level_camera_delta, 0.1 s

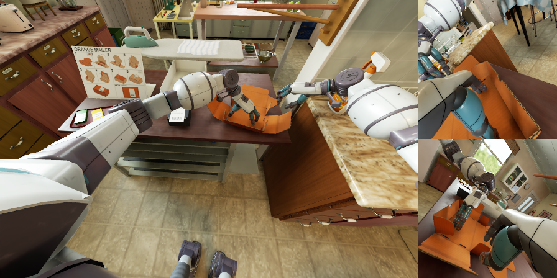R 403 504 587, -23 95 22, -85 -31 44, 28, tips 22 34 153, 30 82 155, 6 82 154. L 193 597 567, 5 99 12, -91 -1 41, 119, tips 22 14 152, 30 -128 154, 6 -130 155. Base. Head 18 55. Camera 624, 0 82 57, 100 0 0

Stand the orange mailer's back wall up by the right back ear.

R476513541501509492500t500500500i500500500m500500500 L499512500t500501500i500499500m500500500 B500500500
